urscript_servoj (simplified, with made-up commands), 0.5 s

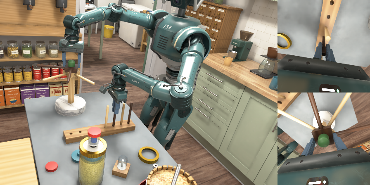R joints 100 -6 -115 41 -63 82 143, 581 13 1063, -1 0 -100, 98 -17 -1, 59. L joints 50 55 -67 116 66 -90 -112, 384 231 922, -1 0 -100, 19 -98 0, 13. Torso joints 484. Base. Camera 637 1122 1518, -33 -82 -46, -94 29 16
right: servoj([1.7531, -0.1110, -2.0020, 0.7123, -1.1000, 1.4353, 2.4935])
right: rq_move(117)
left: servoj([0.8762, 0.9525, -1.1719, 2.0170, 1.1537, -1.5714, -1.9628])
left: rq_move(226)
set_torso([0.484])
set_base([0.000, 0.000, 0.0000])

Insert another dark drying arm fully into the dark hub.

right: servoj([1.7579, -0.1062, -2.0011, 0.7217, -1.0991, 1.4358, 2.4969])
right: rq_move(92)
left: servoj([0.8979, 0.9618, -1.1549, 2.0414, 1.1786, -1.5977, -1.9535])
left: rq_move(255)
